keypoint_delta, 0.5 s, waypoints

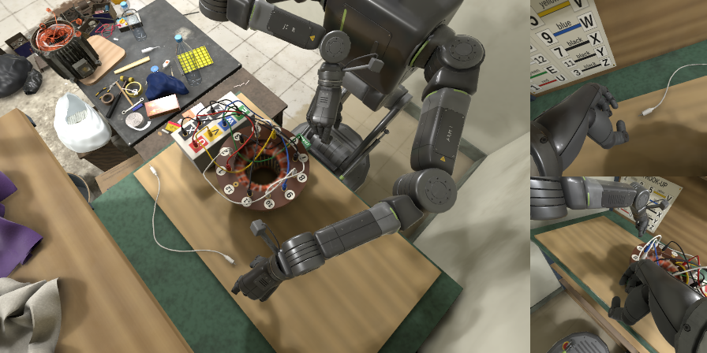R 173 653 381, 30 94 -16, -47 0 -88, 14, tips 18 27 107, 17 67 108, 6 43 74, -10 40 66, -22 39 60. L -66 741 25, -26 94 23, 64 -1 77, 14, tips 17 -26 106, 17 -67 108, 6 -43 74, -10 -40 66, -22 -39 60. Base. Camera 832, -2 93 37, 100 2 0

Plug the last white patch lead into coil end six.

R519524479502500505499500497t500500500i501500500m500500499r500500499l500500500 L468526509500500499500499499t500500500i500500500m500500500r500500500l500500500 B500500499
